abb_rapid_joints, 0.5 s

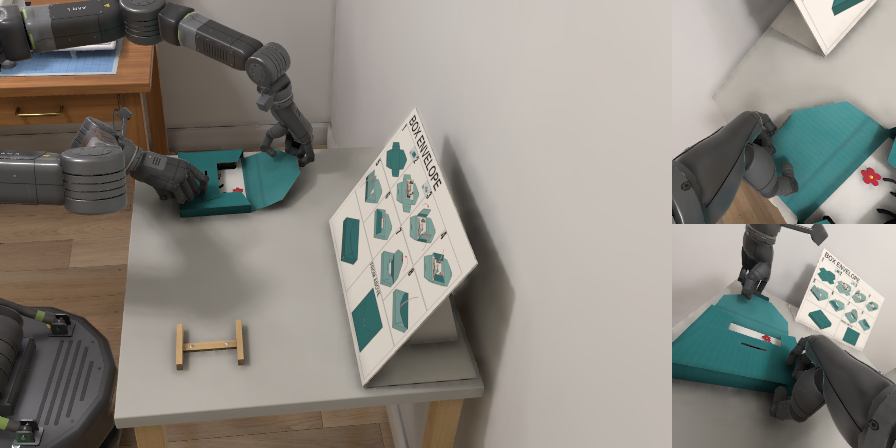R joints 105 10 -113 118 -148 92 -50, 480 32 17, 32 12 -94, 94 -17 30, 21, tips 16 22 106, 17 72 108, 6 43 74, -10 40 66, -22 39 60. L joints 103 21 -100 54 91 -68 28, 669 146 29, -35 0 -94, -93 12 34, 21, tips 16 -22 106, 17 -72 108, 6 -43 74, -10 -40 66, -21 -39 59. Torso joints 173. Base. Camera 704 -1261 1042, 5 76 -64, 100 -3 4
T_ROB_R: MoveAbsJ [104.8,9.9,-112.8,118.0,-147.5,92.0,-50.2], vmax, fine, tool0;
T_ROB_R: g_MoveTo 21.2;
T_ROB_R: Set_thumb [16.4,21.6,106.4];
T_ROB_R: Set_index [16.6,72.3,107.5];
T_ROB_R: Set_middle [6.5,43.3,74.1];
T_ROB_R: Set_ring [-10.0,39.7,65.7];
T_ROB_R: Set_little [-21.6,38.9,59.6];
T_ROB_L: MoveAbsJ [103.0,20.7,-99.6,54.1,91.4,-68.3,28.3], vmax, fine, tool0;
T_ROB_L: g_MoveTo 20.8;
T_ROB_L: Set_thumb [16.3,-21.8,106.5];
T_ROB_L: Set_index [16.7,-71.8,107.6];
T_ROB_L: Set_middle [6.5,-43.3,73.9];
T_ROB_L: Set_ring [-10.3,-40.0,65.9];
T_ROB_L: Set_little [-21.4,-39.5,59.1];
Set_torso [173.1];
Set_base [0.0,0.0,0.0];

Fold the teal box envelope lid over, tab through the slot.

T_ROB_R: MoveAbsJ [104.7,9.9,-112.9,117.8,-147.5,91.7,-50.2], vmax, fine, tool0;
T_ROB_R: g_MoveTo 21.7;
T_ROB_R: Set_thumb [16.3,21.5,106.4];
T_ROB_R: Set_index [15.6,73.0,109.3];
T_ROB_R: Set_middle [6.5,43.9,74.0];
T_ROB_R: Set_ring [-10.1,40.0,65.4];
T_ROB_R: Set_little [-21.2,39.0,59.4];
T_ROB_L: MoveAbsJ [107.4,27.4,-97.2,67.3,91.5,-71.0,31.9], vmax, fine, tool0;
T_ROB_L: Set_thumb [16.9,-21.4,106.5];
T_ROB_L: Set_index [16.7,-71.6,107.5];
T_ROB_L: Set_middle [6.5,-43.6,73.1];
T_ROB_L: Set_ring [-10.4,-39.9,65.9];
T_ROB_L: Set_little [-21.1,-39.5,59.2];
